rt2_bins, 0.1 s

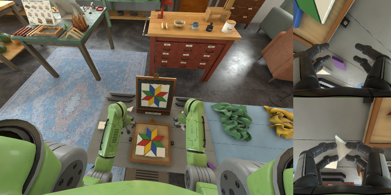R 398 -213 55, 0 -1 -100, -4 100 -1, 19, tips 18 -19 130, 18 16 131, -18 16 131, -18 -17 131. L 340 167 61, 0 -2 -100, -57 82 -1, 62, tips 19 39 140, 18 -39 140, -18 -39 140, -18 39 140. Base. Camera 102 6 805, 55 5 -83, 9 -100 0

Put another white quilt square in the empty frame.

0 117 141 128 128 128 126 247 128 128 128 128 128 128 128 128 128 128 128 128 130 147 128 127 128 134 130 128 128 128 128 128 128 128 128 128 128 128 128 128 128 128
